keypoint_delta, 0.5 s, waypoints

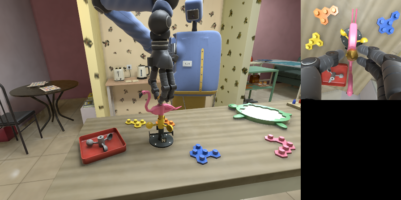R 32 198 586, -1 100 0, 50 0 -87, 29, tips 0 -27 177, 15 25 178, -15 25 178. Camera 403, -1 34 94, 100 4 0

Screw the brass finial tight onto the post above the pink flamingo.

R499499498472501459529501537t500501500i500500500m500500500
